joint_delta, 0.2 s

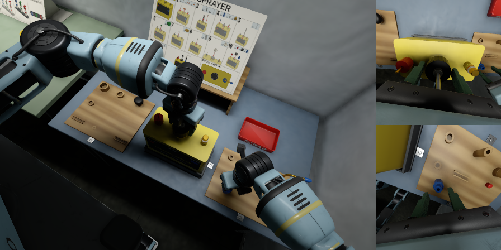R joints 115 62 -109 116 81 -72 14, 433 -305 89, -1 0 -100, 66 -75 -1, 46. L joints 123 0 -95 80 -83 87 -106, 481 -70 214, -1 1 -100, -8 -100 -1, 66. Torso joints 406. Base. Camera 222 -203 769, 43 19 -88, 49 -87 6

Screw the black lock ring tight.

L504501495502507494777500 B500500500
